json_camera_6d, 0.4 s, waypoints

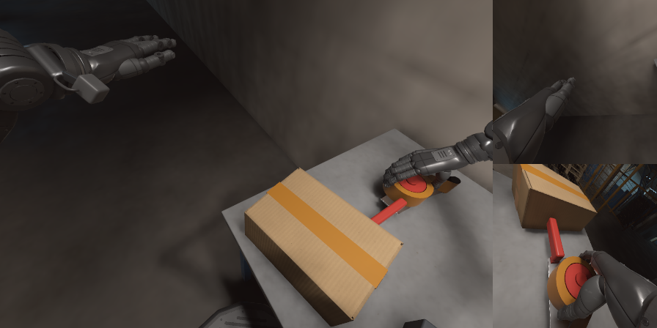R 464 63 627, -2 65 76, -99 -12 8, 96, tips 16 -7 124, 21 113 119, 4 110 125, -15 105 121, -35 89 109. L -190 -152 455, 21 24 95, -38 91 -15, 28, tips 55 -104 74, 27 -143 97, 4 -150 106, -18 -144 98, -40 -123 85. Base. Head 5 47. Camera 605, -1 -64 -77
{"right": {"position": [0.464, 0.063, 0.627], "rotation": [-0.139, 0.753, -0.643, -0.990, -0.117, 0.078], "gripper": 0.096, "thumb": [0.016, -0.007, 0.124], "index": [0.021, 0.113, 0.119], "middle": [0.004, 0.110, 0.125], "ring": [-0.015, 0.105, 0.121], "little": [-0.035, 0.089, 0.109]}, "left": {"position": [-0.190, -0.152, 0.455], "rotation": [0.903, 0.326, -0.280, -0.377, 0.914, -0.152], "gripper": 0.028, "thumb": [0.055, -0.104, 0.074], "index": [0.027, -0.143, 0.097], "middle": [0.004, -0.150, 0.106], "ring": [-0.018, -0.144, 0.098], "little": [-0.040, -0.123, 0.085]}, "base": [0.000, 0.000, 0.000], "head": [0.089, 0.820]}

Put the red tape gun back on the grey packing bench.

{"right": {"position": [0.463, 0.089, 0.659], "rotation": [-0.093, 0.756, -0.648, -0.995, -0.082, 0.048], "gripper": 0.088, "thumb": [0.011, 0.012, 0.125], "index": [0.021, 0.098, 0.124], "middle": [0.004, 0.093, 0.127], "ring": [-0.013, 0.096, 0.123], "little": [-0.034, 0.086, 0.110]}, "left": {"position": [-0.190, -0.152, 0.456], "rotation": [0.903, 0.325, -0.280, -0.376, 0.914, -0.152], "gripper": 0.028, "thumb": [0.056, -0.104, 0.074], "index": [0.027, -0.144, 0.096], "middle": [0.004, -0.153, 0.102], "ring": [-0.018, -0.145, 0.098], "little": [-0.040, -0.123, 0.085]}, "base": [0.000, 0.000, 0.000], "head": [0.088, 0.820]}
